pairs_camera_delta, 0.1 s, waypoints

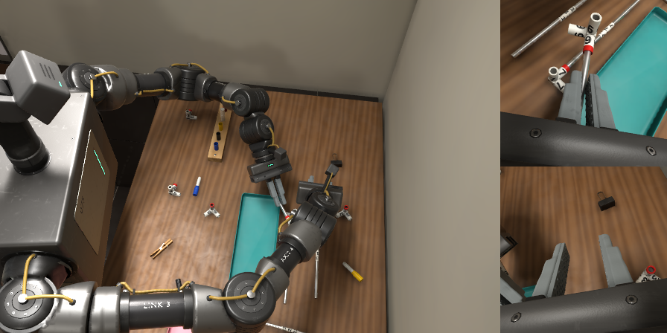R 188 41 1297, 15 -32 94, 98 14 -11, 34. L 83 96 1331, 31 94 10, -92 33 -22, 7. Base. Camera 2022, 0 -57 -82

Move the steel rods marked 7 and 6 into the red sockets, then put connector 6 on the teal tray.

R: position x=-2 y=+5 z=-8 rotation rx=-0.4 ry=-0.3 rz=+0.3 | L: position x=-52 y=+83 z=-51 rotation rx=-0.2 ry=+10.3 rz=+14.9 grip=-7
